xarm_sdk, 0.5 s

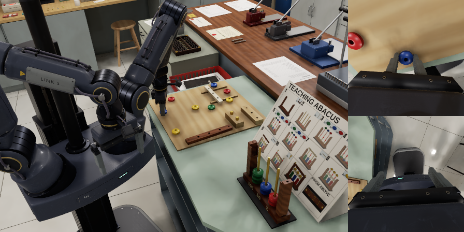R 308 16 1040, 0 0 -100, 0 -100 0, 110. L -144 471 763, 0 0 -100, 73 -68 0, 34. Base. Camera 927 -244 1613, -67 48 -57, 63 77 -9
right.set_servo_cartesian([307.5, 16.0, 1039.8, 179.9, 0.1, 0.0])
right.set_gripper_position(850)
left.set_servo_cartesian([-144.5, 470.7, 763.0, -179.9, 0.2, 47.0])
left.set_gripper_position(261)
base.move(0.0, 0.0, 0.0)

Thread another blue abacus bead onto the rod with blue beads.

right.set_servo_cartesian([307.5, 16.1, 1039.8, 180.0, 0.0, 0.0])
left.set_servo_cartesian([-140.7, 472.6, 779.6, -180.0, 0.3, 46.5])
left.set_gripper_position(7)
